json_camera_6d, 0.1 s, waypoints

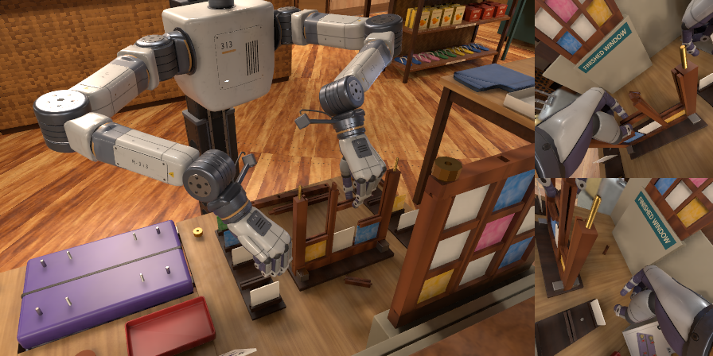R 7 170 718, 2 80 60, 89 26 -38, 9, tips 15 29 125, 15 64 126, 6 43 74, -10 40 66, -22 40 59. L 186 46 807, 2 80 60, -40 -54 74, 2, tips 15 -35 124, 16 -59 125, 7 -45 63, -10 -43 56, -22 -42 51. Base. Camera 719, -3 -80 -60
{"right": {"position": [0.007, 0.170, 0.718], "rotation": [0.464, -0.544, 0.699, 0.886, 0.264, -0.382], "gripper": 0.009, "thumb": [0.015, 0.029, 0.125], "index": [0.015, 0.064, 0.126], "middle": [0.006, 0.043, 0.074], "ring": [-0.010, 0.040, 0.066], "little": [-0.022, 0.040, 0.059]}, "left": {"position": [0.186, 0.046, 0.807], "rotation": [-0.915, 0.255, -0.313, -0.403, -0.543, 0.736], "gripper": 0.002, "thumb": [0.015, -0.035, 0.124], "index": [0.016, -0.059, 0.125], "middle": [0.007, -0.045, 0.063], "ring": [-0.010, -0.043, 0.056], "little": [-0.022, -0.042, 0.051]}, "base": [0.000, 0.000, 0.000]}

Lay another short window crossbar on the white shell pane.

{"right": {"position": [0.007, 0.170, 0.717], "rotation": [0.464, -0.544, 0.699, 0.886, 0.263, -0.383], "gripper": 0.009, "thumb": [0.015, 0.030, 0.125], "index": [0.014, 0.063, 0.125], "middle": [0.006, 0.043, 0.075], "ring": [-0.010, 0.040, 0.065], "little": [-0.022, 0.040, 0.059]}, "left": {"position": [0.187, 0.088, 0.838], "rotation": [-0.923, 0.251, -0.292, -0.385, -0.550, 0.741], "gripper": 0.000, "thumb": [0.017, -0.047, 0.120], "index": [0.018, -0.047, 0.121], "middle": [0.007, -0.045, 0.062], "ring": [-0.010, -0.043, 0.055], "little": [-0.021, -0.041, 0.051]}, "base": [0.000, 0.000, 0.000]}
